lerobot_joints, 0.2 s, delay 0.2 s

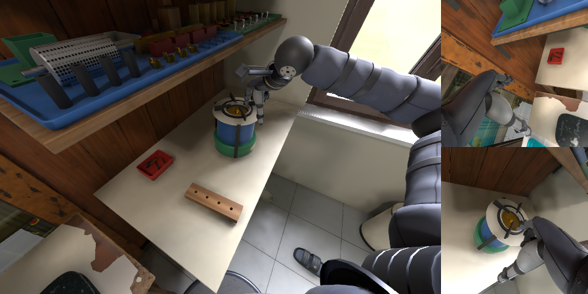R joints 99 57 -81 113 69 -82 55, 550 -231 295, 3 -2 -100, 100 2 3, 71, tips 15 -12 123, 16 105 123, 6 43 74, -10 40 66, -22 39 59. L joints 125 94 -63 124 105 -110 33, 299 399 432, 0 0 -100, -100 0 0, 96, tips 15 12 123, 21 -106 124, 4 -106 125, -13 -107 122, -28 -104 102. Torso joints 679. Base. Head -13 46. Camera 128 -19 592, 68 -16 -72, -23 -97 0
{"right_j1.pos": 99.2, "right_j2.pos": 56.7, "right_j3.pos": -81.4, "right_j4.pos": 113.3, "right_j5.pos": 68.7, "right_j6.pos": -81.7, "right_j7.pos": 55.3, "right_grip.pos": 74, "right_thumb_x.pos": 15.4, "right_thumb_y.pos": -11.9, "right_thumb_z.pos": 123.1, "right_index_x.pos": 15.6, "right_index_y.pos": 105.3, "right_index_z.pos": 123.4, "right_middle_x.pos": 6.0, "right_middle_y.pos": 43.1, "right_middle_z.pos": 74.5, "right_ring_x.pos": -9.7, "right_ring_y.pos": 40.1, "right_ring_z.pos": 66.3, "right_little_x.pos": -21.6, "right_little_y.pos": 39.1, "right_little_z.pos": 59.5, "left_j1.pos": 124.6, "left_j2.pos": 93.8, "left_j3.pos": -62.6, "left_j4.pos": 124.1, "left_j5.pos": 104.8, "left_j6.pos": -110.4, "left_j7.pos": 33.1, "left_grip.pos": 100, "left_thumb_x.pos": 15.1, "left_thumb_y.pos": 12.0, "left_thumb_z.pos": 123.1, "left_index_x.pos": 21.1, "left_index_y.pos": -105.7, "left_index_z.pos": 124.2, "left_middle_x.pos": 4.0, "left_middle_y.pos": -106.2, "left_middle_z.pos": 125.3, "left_ring_x.pos": -12.5, "left_ring_y.pos": -106.9, "left_ring_z.pos": 121.5, "left_little_x.pos": -28.1, "left_little_y.pos": -104.4, "left_little_z.pos": 102.2, "t1.pos": 679.0, "forward.pos": 0.0, "left.pos": 0.0, "turn_left.pos": 0.0, "pan.pos": -13.5, "tilt.pos": 45.7}

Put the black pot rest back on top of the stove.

{"right_j1.pos": 100.7, "right_j2.pos": 58.7, "right_j3.pos": -80.4, "right_j4.pos": 117.1, "right_j5.pos": 70.8, "right_j6.pos": -84.0, "right_j7.pos": 56.6, "right_grip.pos": 74, "right_thumb_x.pos": 15.4, "right_thumb_y.pos": -11.9, "right_thumb_z.pos": 123.4, "right_index_x.pos": 15.7, "right_index_y.pos": 105.4, "right_index_z.pos": 123.4, "right_middle_x.pos": 6.0, "right_middle_y.pos": 43.1, "right_middle_z.pos": 74.6, "right_ring_x.pos": -9.7, "right_ring_y.pos": 40.2, "right_ring_z.pos": 66.4, "right_little_x.pos": -21.8, "right_little_y.pos": 39.1, "right_little_z.pos": 59.2, "left_j1.pos": 124.6, "left_j2.pos": 93.7, "left_j3.pos": -62.6, "left_j4.pos": 124.0, "left_j5.pos": 104.8, "left_j6.pos": -110.5, "left_j7.pos": 33.1, "left_grip.pos": 100, "left_thumb_x.pos": 15.1, "left_thumb_y.pos": 12.0, "left_thumb_z.pos": 123.1, "left_index_x.pos": 21.1, "left_index_y.pos": -105.7, "left_index_z.pos": 124.2, "left_middle_x.pos": 4.0, "left_middle_y.pos": -106.2, "left_middle_z.pos": 125.3, "left_ring_x.pos": -12.5, "left_ring_y.pos": -106.9, "left_ring_z.pos": 121.5, "left_little_x.pos": -28.1, "left_little_y.pos": -104.4, "left_little_z.pos": 102.2, "t1.pos": 678.6, "forward.pos": 0.0, "left.pos": 0.0, "turn_left.pos": 0.0, "pan.pos": -13.3, "tilt.pos": 45.7}
